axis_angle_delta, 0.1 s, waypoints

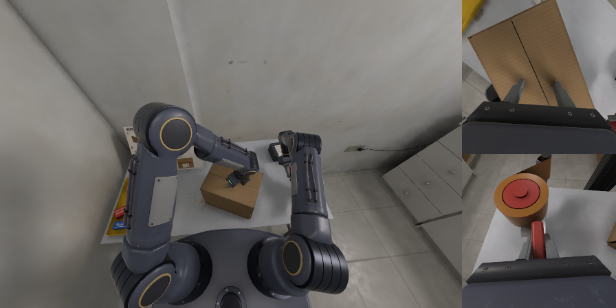R 483 -369 87, -64 -18 -75, -28 96 1, 22. L 395 -39 208, 21 17 -96, 63 -78 0, 61. Base. Camera 48 -5 866, 61 -2 -79, -4 -100 0

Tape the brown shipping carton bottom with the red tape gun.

right position: 0.6 1.3 3.4; rotation: 0.86 0.07 0.50 10.0; gripper: 0.0
left position: -0.1 0.1 -0.4; rotation: -0.10 0.60 0.79 0.3; gripper: 6.2
base: 0.0 0.0 0.0
